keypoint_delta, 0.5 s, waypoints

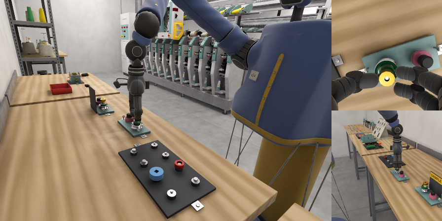R -107 301 696, 0 100 0, -23 0 97, 24, tips 0 -24 158, 15 23 160, -15 22 160. Camera 365, 2 36 93, 100 -5 0

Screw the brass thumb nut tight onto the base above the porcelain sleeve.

R501500500500500495498500504t500500500i500500500m500499500
